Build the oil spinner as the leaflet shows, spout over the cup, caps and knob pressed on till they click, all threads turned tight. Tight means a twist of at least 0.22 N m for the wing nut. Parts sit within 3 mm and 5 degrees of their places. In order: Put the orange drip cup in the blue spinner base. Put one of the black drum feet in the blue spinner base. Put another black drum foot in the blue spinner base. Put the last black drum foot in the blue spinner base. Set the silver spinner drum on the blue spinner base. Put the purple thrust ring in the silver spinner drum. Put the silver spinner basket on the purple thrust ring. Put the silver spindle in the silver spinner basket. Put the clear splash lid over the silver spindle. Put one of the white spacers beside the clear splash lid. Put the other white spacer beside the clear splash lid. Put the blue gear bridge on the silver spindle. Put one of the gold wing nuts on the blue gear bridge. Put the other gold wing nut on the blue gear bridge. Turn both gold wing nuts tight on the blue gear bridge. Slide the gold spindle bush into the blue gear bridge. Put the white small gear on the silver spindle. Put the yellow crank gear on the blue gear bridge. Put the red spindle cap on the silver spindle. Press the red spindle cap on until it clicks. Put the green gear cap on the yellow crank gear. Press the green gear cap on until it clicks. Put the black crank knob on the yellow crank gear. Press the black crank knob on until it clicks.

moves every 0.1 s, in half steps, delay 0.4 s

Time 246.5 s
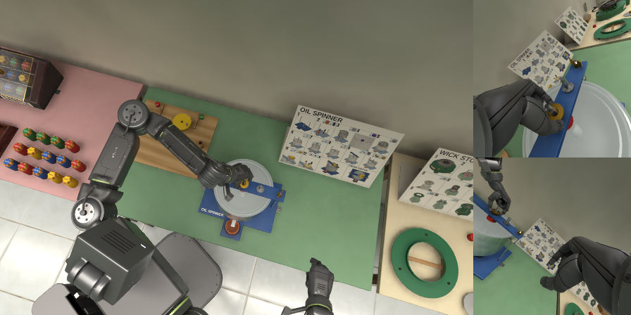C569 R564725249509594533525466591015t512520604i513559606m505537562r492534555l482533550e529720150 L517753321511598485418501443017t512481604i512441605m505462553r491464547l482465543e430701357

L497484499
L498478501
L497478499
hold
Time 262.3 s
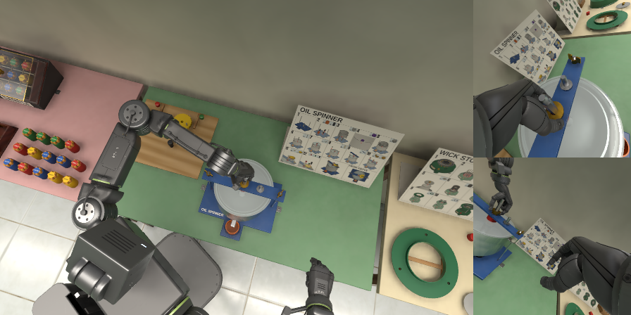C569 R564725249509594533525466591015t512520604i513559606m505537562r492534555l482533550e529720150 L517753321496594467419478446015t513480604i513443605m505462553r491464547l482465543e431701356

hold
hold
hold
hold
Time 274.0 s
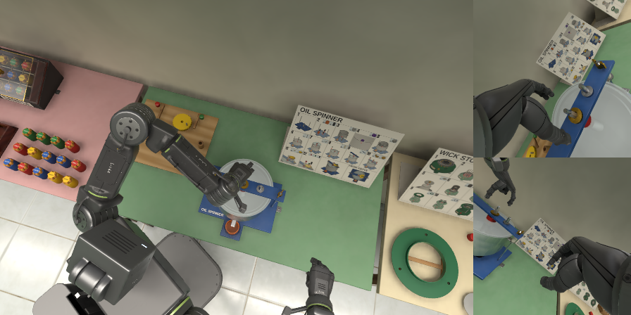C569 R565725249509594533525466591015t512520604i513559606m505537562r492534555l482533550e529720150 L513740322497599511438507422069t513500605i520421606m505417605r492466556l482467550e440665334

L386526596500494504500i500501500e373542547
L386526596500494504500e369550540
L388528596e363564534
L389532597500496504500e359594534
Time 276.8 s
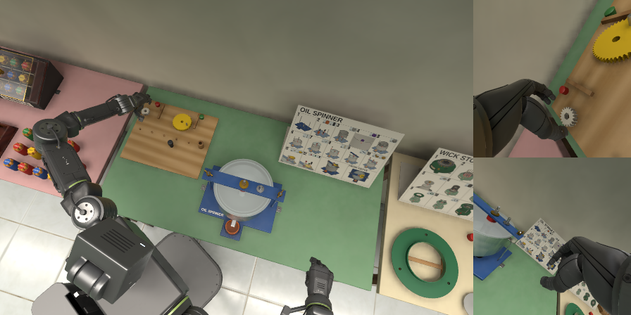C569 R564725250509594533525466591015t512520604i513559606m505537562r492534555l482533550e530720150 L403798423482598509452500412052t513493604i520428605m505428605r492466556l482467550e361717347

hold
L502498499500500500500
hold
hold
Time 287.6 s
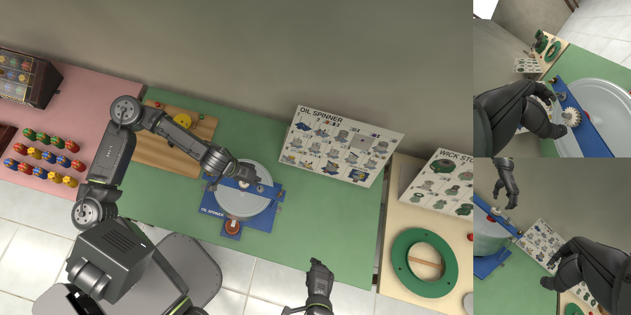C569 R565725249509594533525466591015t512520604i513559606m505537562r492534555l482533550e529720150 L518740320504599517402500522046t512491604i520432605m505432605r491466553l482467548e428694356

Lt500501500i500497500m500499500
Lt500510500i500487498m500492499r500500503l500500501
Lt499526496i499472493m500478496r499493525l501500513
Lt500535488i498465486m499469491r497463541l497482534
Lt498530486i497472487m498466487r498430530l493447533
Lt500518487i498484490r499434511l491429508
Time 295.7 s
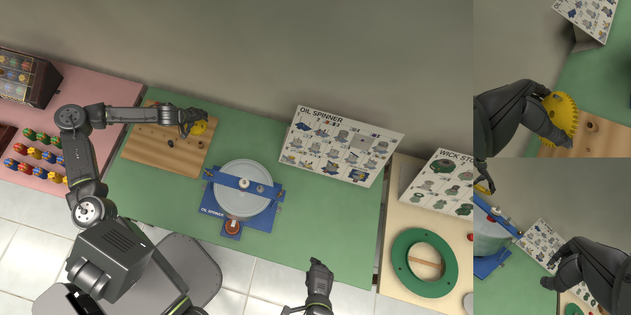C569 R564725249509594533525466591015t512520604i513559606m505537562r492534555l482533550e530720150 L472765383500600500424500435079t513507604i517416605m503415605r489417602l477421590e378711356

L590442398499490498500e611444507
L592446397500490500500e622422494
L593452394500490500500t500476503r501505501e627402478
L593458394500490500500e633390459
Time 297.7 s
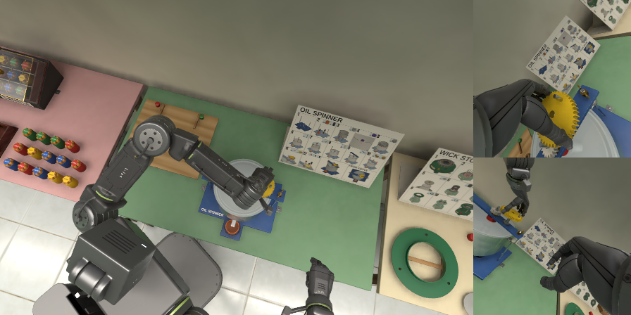C569 R565725249509594533525466591015t512520604i513559606m505537562r492534555l482533550e530720150 L533742315500600500442500419080t512507604i518416606m503415605r490417602l477420590e455673329

hold
hold
L495498503
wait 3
Lt500478503m500509501
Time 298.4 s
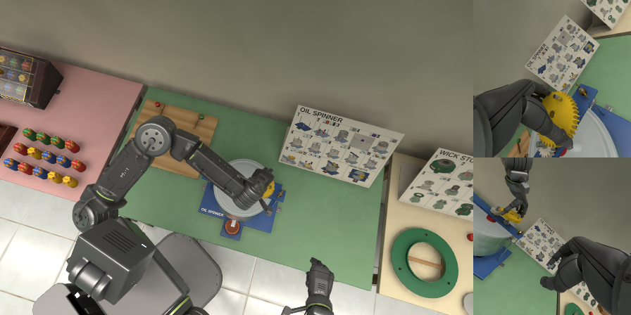C569 R565725249509594533525466591015t512520604i513559606m505537562r492534555l482533550e529720150 L533742315500600500442500419080t513507604i518416606m503415605r490417603l477420590e455673329

hold
hold
L498500501501498506500
L500506500502498512500
L502510499502498512500
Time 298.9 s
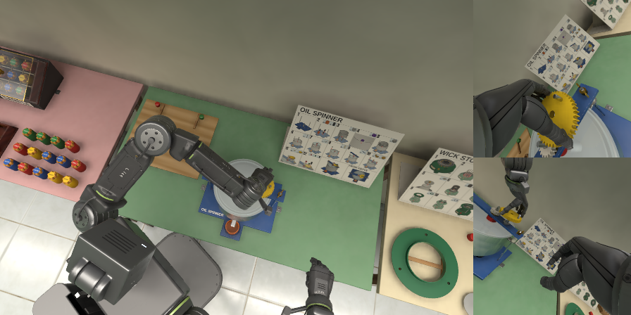C569 R565725249509594533525466591015t512520604i513559606m505537562r492534555l482533550e529720150 L533742316500600500442500419080t513508604i518416606m503415605r490417603l477420590e455673329

L500516500
L497528499
L496538500
L496540500
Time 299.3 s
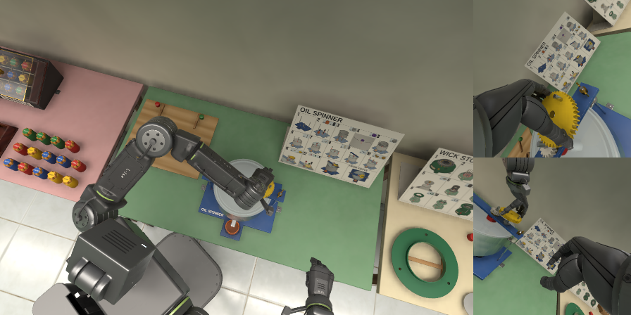C569 R564725249509594533525466591015t512520604i513559606m505537562r492534555l482533550e529720150 L533743316496600501442499418080t513508604i518416606m503415606r490417603l477420590e456673329

L497534499
L497522499
hold
Lt499479503
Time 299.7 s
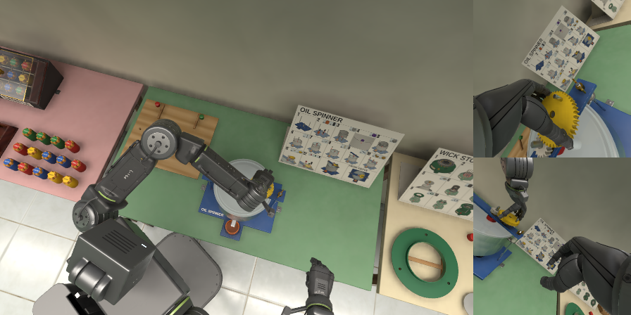C569 R565725249509594533525466591015t512520604i513559606m505537562r492534555l482533550e529720150 L533749316494600501443498418080t513508604i518416606m503415606r490417603l477420590e458676328

hold
hold
L496496500t499481503i499510502m500507501
Lt499492502i500504501m500503500r500502500l500499500
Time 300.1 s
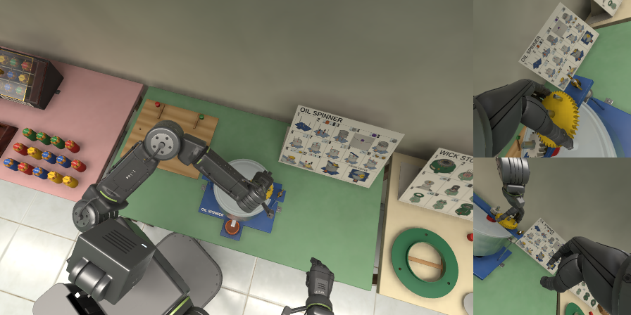C569 R565725249509594533525466591015t512520604i513559606m505537562r492534555l482533550e529720150 L533752316494600501443498418080t513508604i518416606m503415606r490417603l477420590e459678328

L497494499t500501500i500499500m500499500r500499500
L497492499i500499500m500499500
L497480499t500501500i500499500m500498500r500498500l500498499e498488492
L496466500t500502499i500499499m500498500r500497500l500498499
L496458500t500504498i500497499m500496499r500496500l500497498
L496460500t500505497i500493496m500494497r500491498l500492495
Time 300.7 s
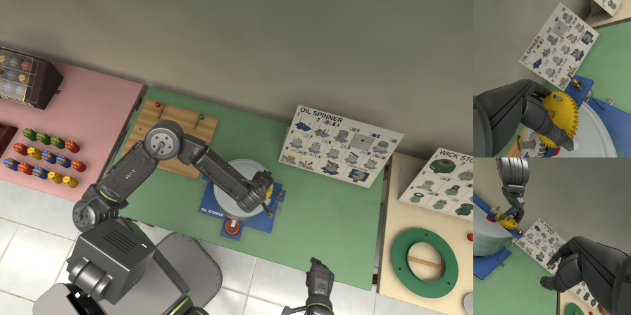C569 R565725249509594533525466591015t512520604i513559606m505537562r492534555l482533550e529720150 L533751316494600501443498418081t513509604i518414605m503414606r490416603l477419589e459678328

L498472501t500504498i500492496r500492497
Lt500502499i500494497m500496498l500492495
hold
Ll500498499
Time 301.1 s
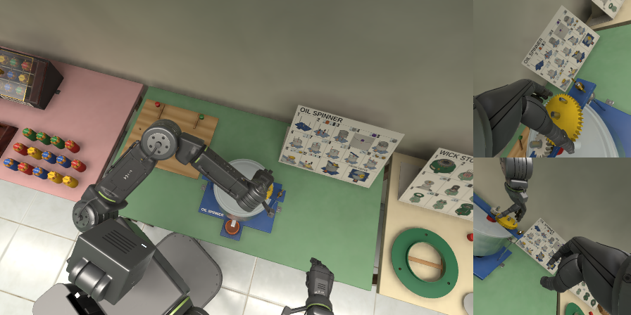C569 R565725249509594533525466591015t512520604i513559606m505537562r492534555l482533550e529720150 L533746316494600501443498418081t513513602i518412605m503410605r490411602l477416587e458675328

hold
hold
L496498500
Li500497498m500502501
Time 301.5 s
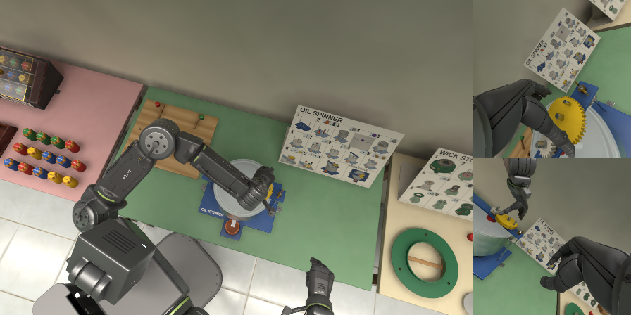C569 R565725249509594533525466591015t512520604i513559606m505537562r492534555l482533550e530720150 L534744316494600501443498418081t513515601i518410604m503406603r489406600l476408582e457674328

Lt499499501i498498499m500516499r500511502l500503502
Lt500497502i497500500m501546486r500536498l502524507
Lt500496502i496501500m502552467r501555476l505550497
Lt500496502m502538463r502548456l506554472
Lm501515476r502525460l503535461
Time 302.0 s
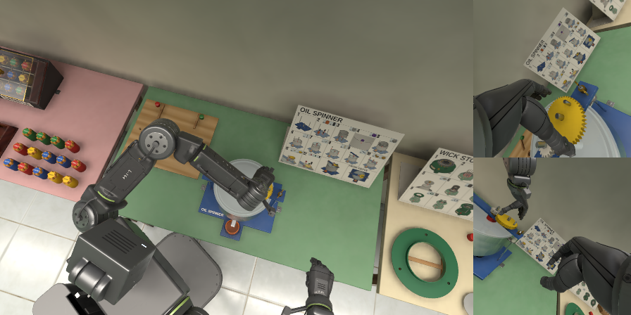C569 R565725249509594533525466591015t512520604i513559606m505537562r492534555l482533550e530720150 L533744316494600501443498418081t513515601i517410604m503407603r489406600l476408583e457674328

Ll502511472
Lm500501495l500500488
Lt500499500i499504501r500500497l500499496
L496484500t500494501i499511501
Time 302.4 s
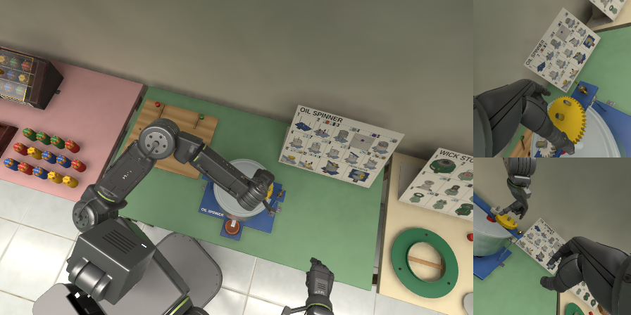C569 R565725249509594533525466591015t512520604i513559606m505537562r492534555l482533550e530720150 L533744316494600501443498418063t513512603i513411604m505462570r491465569l481464572e457674328

L493462504t500489501i500516501
L481448515t500485501i500514501e474466498
L464446531t500487500i500513500e455454502
L442468552t500488500i500505500e438458520
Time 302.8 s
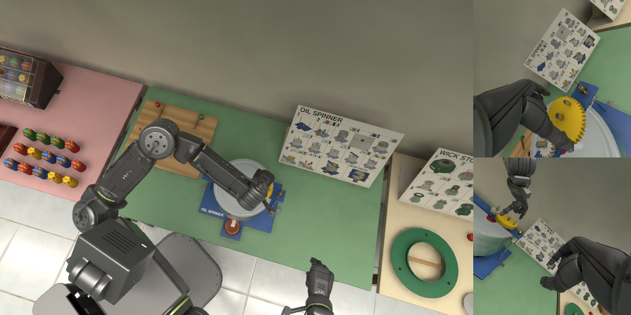C569 R565725249509594533525466591015t512520604i513559606m505537562r492534555l482533550e530720150 L533744316494600501443498418059t513510603i513413604m505464563r492467556l482467551e457674328

L423496572499500498500t500494500i500504500e426476543
L408524587t500495500i500504500e417494561
L401540593t500496500e411516574
L397548595e407526576
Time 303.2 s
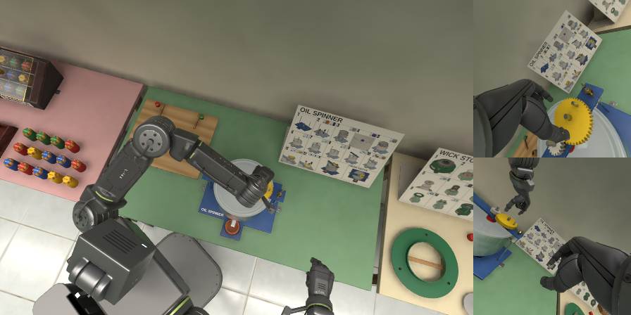C569 R565725249509594533525466591015t512520604i513559606m505537562r492534555l482533550e529720150 L531737318494600501443498418034t513494604i512431605m505464563r492467555l482467550e451668328

L397550595t500499500i500503500e402532572
L397552595500500500500t500492499i501509499m500500499r500499499l501500499e400538566
L397552595499500498500t500499500i500499500m500499500r500499500l501500500e392552566
L397552595i500498500e383570566
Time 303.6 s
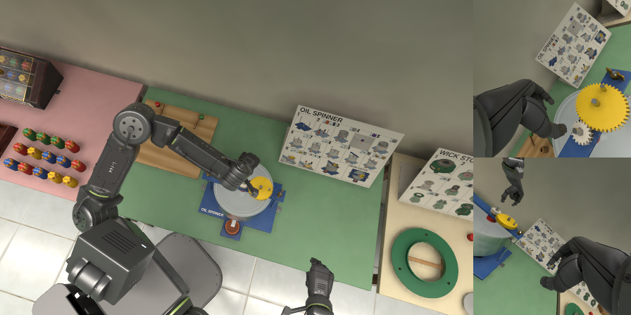C569 R564725249509594533525466591015t512520604i513559606m505537562r492534555l482533550e529720150 L517740332495600501443498418025t513488604i513435605m505464563r492467555l482467550e437669339

L398550597m500500501r500500501e377588563
L396552598e375596550
L396552598e374600537
L396552598e371600523
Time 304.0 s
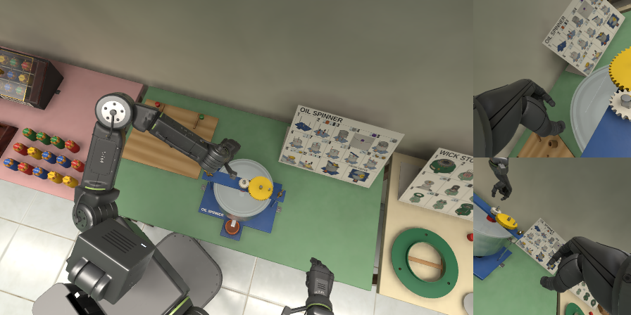C569 R565725249509594533525466590015t512520604i513559606m505537562r492534555l482533550e529720150 L502748348496600500442498418020t513483604i513439605m505463562r492466555l482467550e420676351

L396550598502498499500e377594508
L396552598e383586495
L396552598
L397552595502500499500
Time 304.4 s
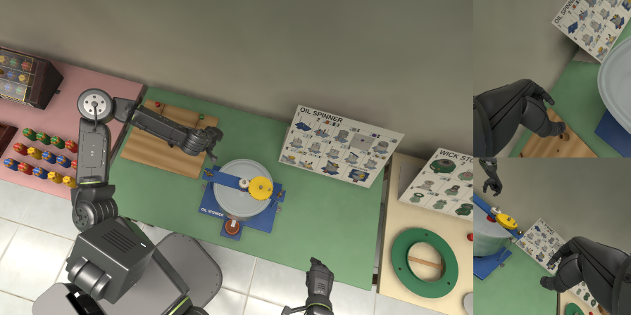C569 R564725249509594533525466591015t512520604i513559606m505537562r492534555l482533550e529720150 L486757363496600500442498418023t513486604i513436605m505464563r492466556l483467550e399691358

L398550597
L397550595
L397552595499500498500
L397552595
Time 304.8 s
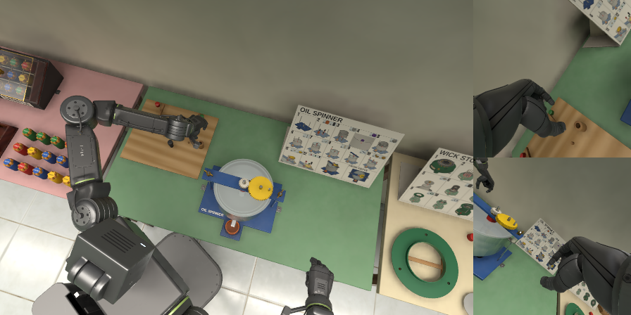C569 R564725249509594533525466591015t512520604i513559606m505537562r492534555l482533550e529720150 L472764377497600500442498418023t513486604i513436605m505464563r492466556l483467550e385702358

L398552597
L398550597
L398550597
L397550595502500499500
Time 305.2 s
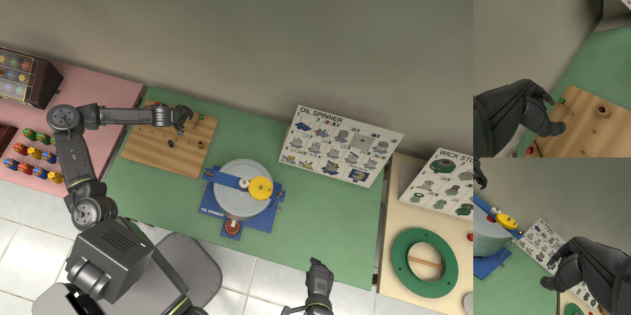C569 R564725249509594533525466591015t512520604i513559606m505537562r492534555l482533550e529720150 L454773395498600500442499418023t513486604i513436605m505464563r492466556l483467550e371710353

L399550594
L399550594
L402550595502500499500
L412548585
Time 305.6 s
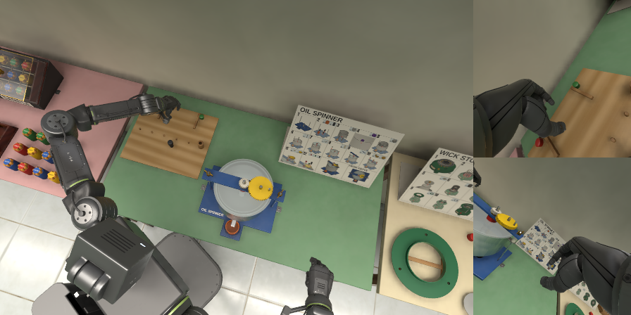C569 R564725250509594533525466591015t512520604i513559606m505537562r492534555l482533550e530720150 L439782410498600499442498418023t513486604i513436605m505464563r492466556l483467550e367713351

L428546569
L452550545502500499500
L474552523
L489544508
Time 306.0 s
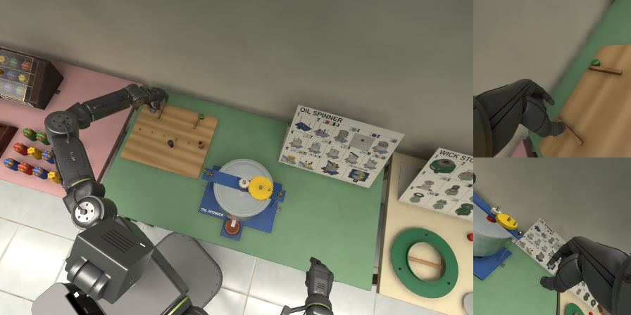C569 R564725250509594533525466591015t512520604i513559606m505537562r492534555l482533550e530720150 L423790425499600499442499419023t513486604i513436605m505464563r492466556l483467550e371716352

hold
hold
hold
hold
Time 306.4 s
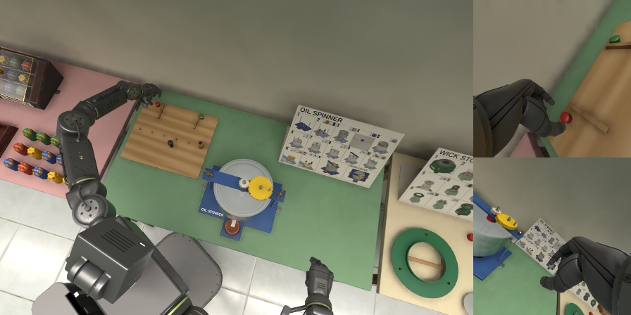C569 R564725250509594533525466591015t512520604i513559606m505537562r492534555l482533550e529720150 L415797433500600499442499419023t513486604i513436605m505464563r492466556l483467550e375719354

hold
hold
L501498497
L503498496
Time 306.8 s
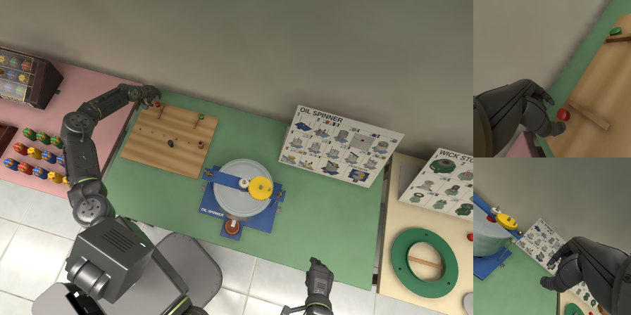C569 R564725250509594533525466591015t512520604i513559606m505537562r492534555l482533550e529720150 L415800433500600500442500419023t513486604i513436605m505464563r492466556l483467550e376721355

L503498496
L503498496
hold
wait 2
L497514499t500496500i500503500
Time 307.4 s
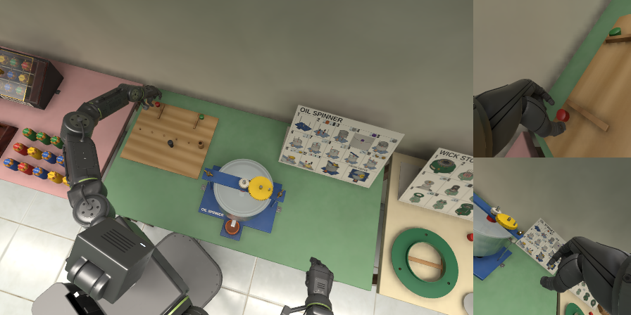C569 R564725250509594533525466591015t512520604i513559606m505537562r492534555l482533550e530720150 L415800433500600500442500419023t513486604i513436605m505464563r492466556l483467550e376721355

L497528499500498500500t500494500i500505500
L497534499
L499530498t500495500i500505500
L499518498t500496500i500505500
L499508498t500496500i500505500
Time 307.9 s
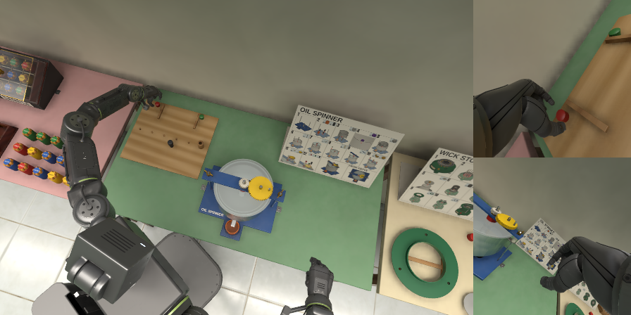C569 R564725250509594533525466591015t512520604i513559606m505537562r492534555l482533550e530720150 L415801433500600500442500419021t513484604i513438605m505464563r492466556l483467550e377722355

Lt500496500i500505500
Lt500496500i500505500
Lt500497499i500504499m500500499
Lt500492497i501508497m500500498r500500498l500500498
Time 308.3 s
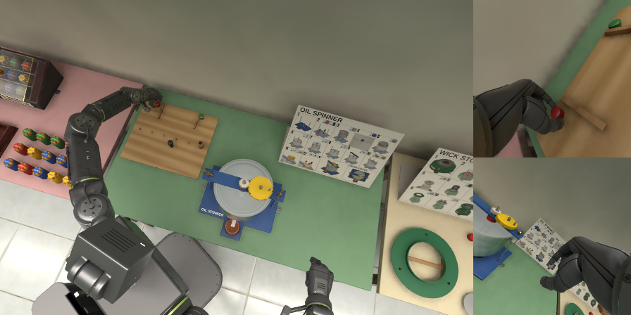C569 R564725250509594533525466591015t512520604i513559606m505537562r492534555l482533550e529720150 L415806433500600500443500418012t513478605i513444605m505464563r492466556l483467550e379724355

L499486498t501487496i502513495m500500497
L499464498500502500500r500500497
L505446493m500500497l500500498
L514438481500504500500t502487496r500500498
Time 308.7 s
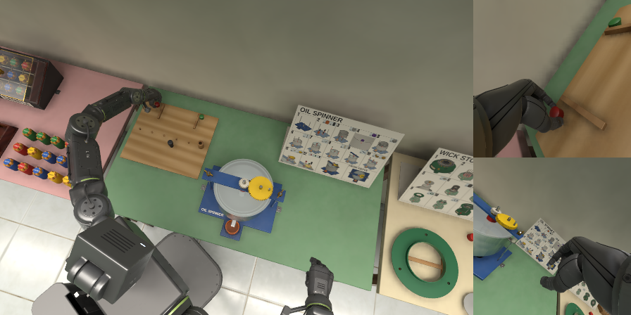C569 R564725249509594533525466591015t512520604i513559606m505537562r492534555l482533550e529720150 L415806433500600500443500418010t513477605i513446606m505464562r492466556l483467550e379724355

L535438460500506500500t501491498i501508498m500500497r500500498l501500498
L556438435500510500500t501493498i501506498r500500498l501500498
L576438415500510500500t500494499i500505499m500500497r500500498
L588438402500512500500t501493498i501507498r500500498l500500498
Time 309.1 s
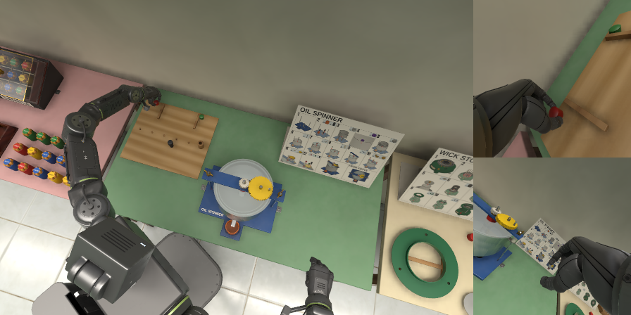C569 R564725250509594533525466591015t512520604i513559606m505537562r492534555l482533550e529720150 L416800433500600500442500419008t513476604i513447605m505463559r492466552l482467548e376721355

L594438396502512499500t501492498i501509498m500500498
L594438394502512499500t501490497i502511497m500499498r500499498
L594438394499512498500t501489497i502512496l500499499
L594438394499512498500t501488497i502513496l500499499e498486501
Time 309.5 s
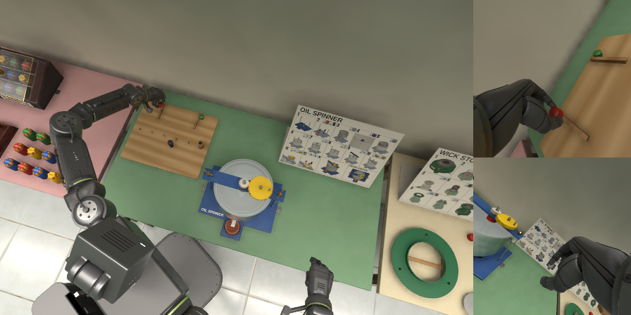C569 R564725250509594533525466591015t512520604i513559606m505537562r492534555l482533550e530720150 L424792423499600500438499421009t513476604i513446605m505463556r492466550l483467546e370716352

L596438393499512498500m500499499r499499499e510484506
Re501494497 L596438393499512498500l500499499e520480512
L596440393500512500500i501512496m500500499
L594440394498512501500
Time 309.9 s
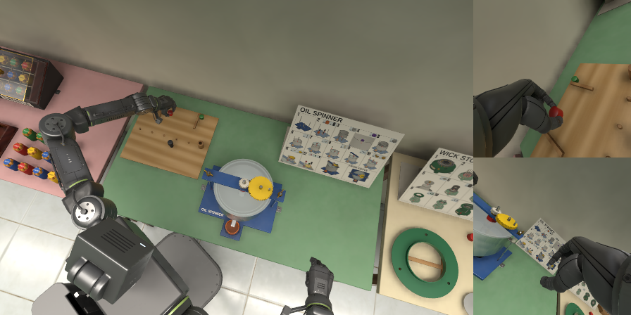C569 R564725250509594533525466591015t512520604i513559606m505537562r492534555l482533550e530720150 L441781405500600500433500426008t513476604i513447605m505463554r492465548l482466544e365714349

L594440394498512501500
L594440394497512499500
L594440394499514498500
L594440394499512498500
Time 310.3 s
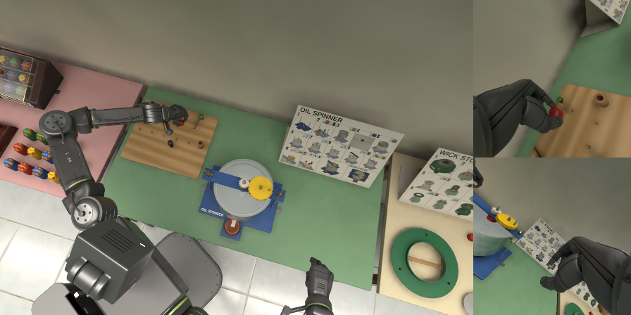C569 R564725249509594533525466591015t512520604i513559606m505537562r492534555l482533550e529719150 L457772388500600501428500431009t513476604i513447605m505462553r491465548l482465543e369711351

L593440394500512500500e586458528
Re502506504 L593440394500512500500e598450524
L593440394500512500500e604446518
L593440394499512498500e609446511
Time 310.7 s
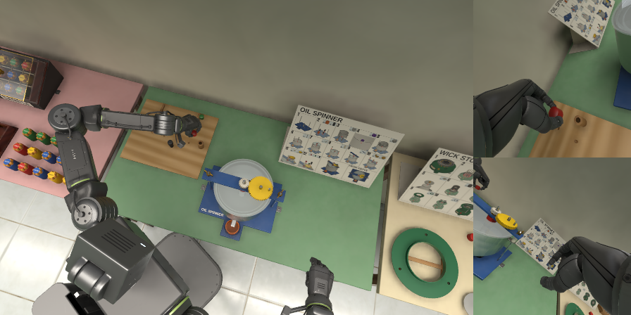C569 R564725249509594533525466591015t512520604i513559606m505537562r492534555l482533550e529719150 L472762371500600500424500436008t513476604i513447605m505462552r491465548l482465543e379707356

L594440394499512498500e612446505
L593440394499512498500
L593440394499514498500
L593440394500514500500
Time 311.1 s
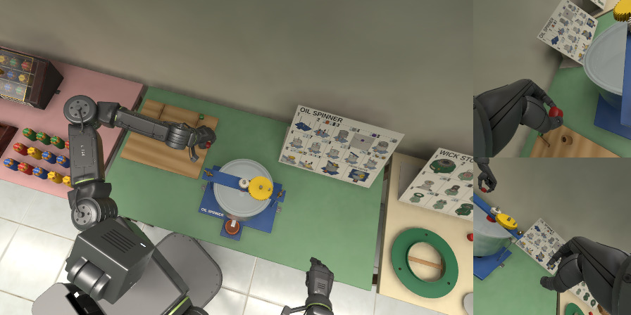C569 R564725249509594533525466591015t512520604i513559606m505537562r492534555l482533550e530720150 L487753355500600500420500440008t513476604i513447605m505462552r491465548l482465543e395699359

L591442395497512499500e618452470
L587444400500512500500e612454464
L575456411499510498500e596464463
L557474433499508498500e573480471
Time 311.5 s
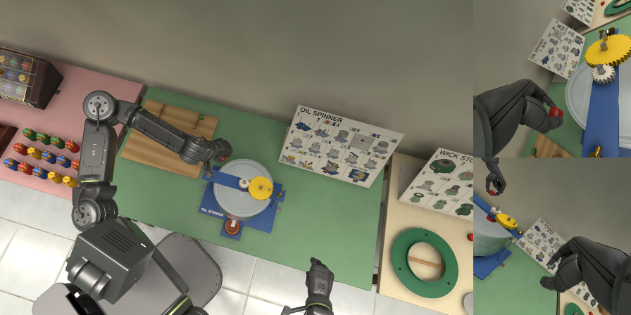C569 R564725249509594533525466591015t512520604i513559606m505537562r492534555l482533550e530720150 L502743338500600500416500446008t513476604i513447605m505462552r491465548l482465543e414691358

L535502456499506498500e549496482
L517526477499506498500t500492498i501508498r500499499
L504536491t500495499i501504499m500500501r500499500
Lm500500502l500500501
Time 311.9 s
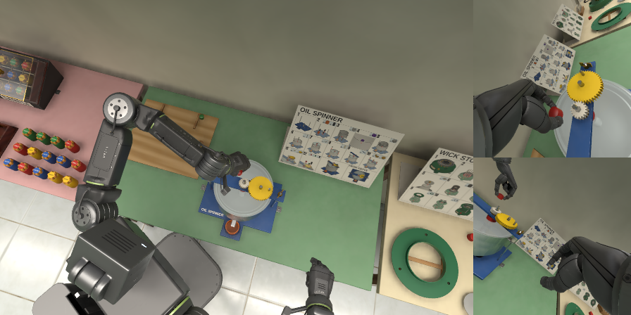C569 R565725249509594533525466591015t512520604i513559606m505537562r492534555l482533550e529720150 L515736323499600500413500451008t513476604i513447605m505462552r491465548l482465543e430684352

Lr500500501
L497504499r500501501l500501501
hold
hold
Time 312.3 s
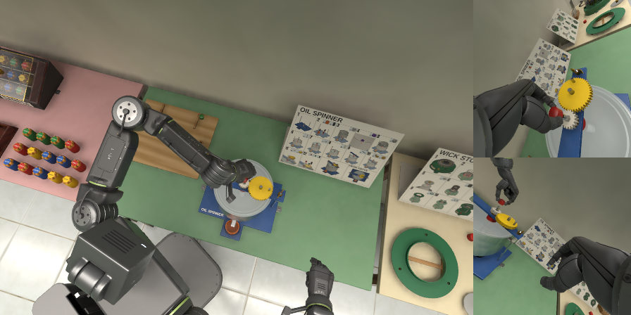C569 R565725249509594533525466591015t512520604i513559606m505537562r492534555l482533550e530720150 L517740320500600500412500453009t513476604i513446605m505462553r491464547l482465543e433686351

hold
hold
L495500503
L493500504
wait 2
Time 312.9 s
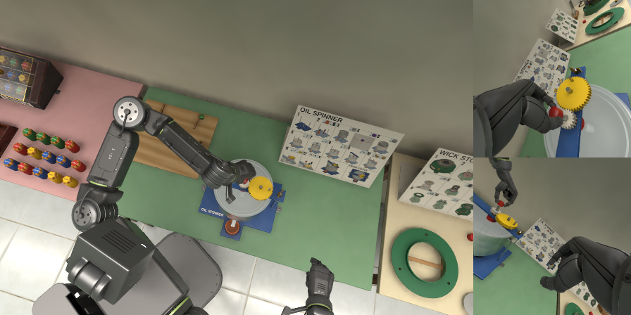C569 R565725249509594533525466591015t512520604i513559606m505537562r492534555l482533550e529720150 L518741320500600500412500453009t513476604i513446605m505462554r491465548l482466544e433686351

hold
hold
L499502498501500497500
L498506496502500495500
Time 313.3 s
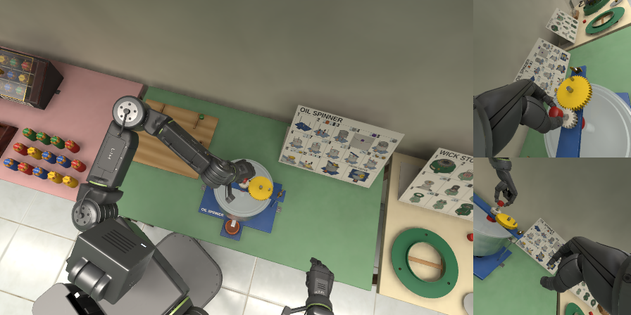C569 R565725249509594533525466591015t512520604i513559606m505537562r492534555l482533550e529720150 L517741321500600500412500453009t513476604i513446605m505462554r491465548l482466544e433686352

L498512496502500495500
L496516497
L497518499
L497520499
hold
L497508499
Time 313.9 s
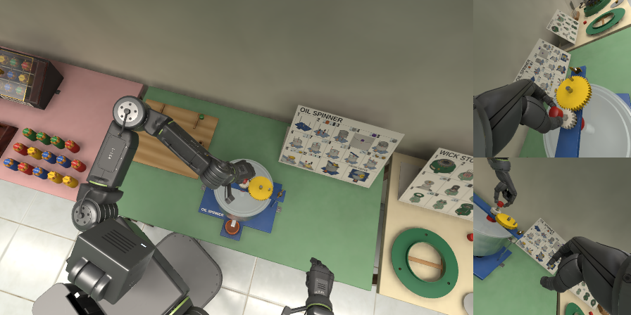C569 R565725249509594533525466591015t512520604i513559606m505537562r492534555l482533550e529720150 L517742320502600501412502453009t513476604i513446605m505462554r491465548l482466544e433687352

hold
hold
hold
Lt500497499i500503499
